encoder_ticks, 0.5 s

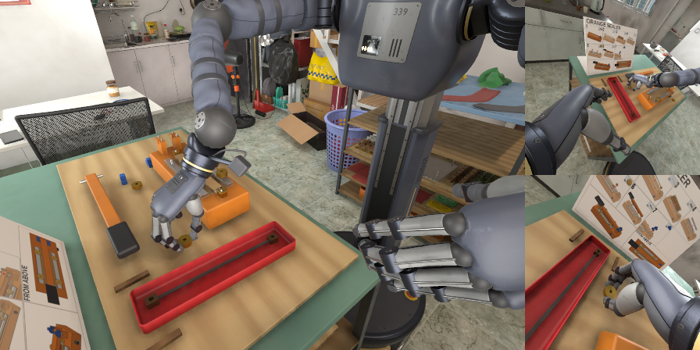R joints 88 12 -118 75 53 -52 86, 649 -32 51, 0 0 -100, 100 -1 0, 19, tips 15 29 124, 24 62 125, 7 63 125, -10 41 58, -21 41 53. L joints 34 50 -7 87 102 -89 20, 517 297 255, -36 -74 -57, -93 31 18, 96, tips 15 12 123, 21 -106 124, 4 -106 125, -13 -107 122, -28 -104 102. Torso joints 729. Base. Camera 766 371 441, -51 -67 -54, -78 63 -3
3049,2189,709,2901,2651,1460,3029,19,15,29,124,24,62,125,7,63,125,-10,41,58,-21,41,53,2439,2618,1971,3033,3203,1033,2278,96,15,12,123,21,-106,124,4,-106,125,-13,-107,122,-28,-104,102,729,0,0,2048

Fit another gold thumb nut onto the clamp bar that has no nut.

3053,2190,710,2904,2655,1457,3026,4,16,43,120,23,55,123,6,56,122,-11,44,55,-21,42,51,2438,2618,1971,3033,3203,1034,2278,96,15,12,123,21,-106,124,4,-106,125,-13,-107,122,-28,-104,102,729,0,0,2048
